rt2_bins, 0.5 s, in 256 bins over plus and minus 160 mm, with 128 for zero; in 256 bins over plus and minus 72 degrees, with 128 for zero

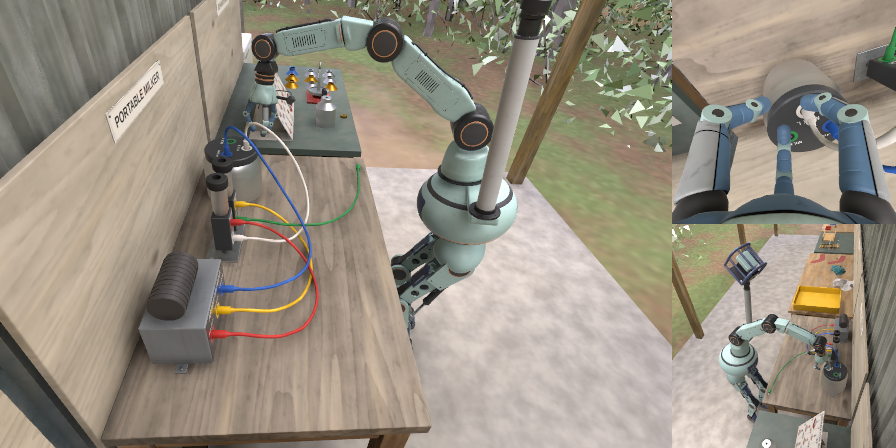R 643 73 1044, 6 13 -99, 49 86 14, 39, tips 0 -26 146, 26 15 147, -23 13 146. Base. Camera 215 1187 1607, 10 -77 -63, -98 -20 8

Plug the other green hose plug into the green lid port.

0 41 81 101 82 136 132 200 128 129 128 126 126 128 129 128 128 128 128 128
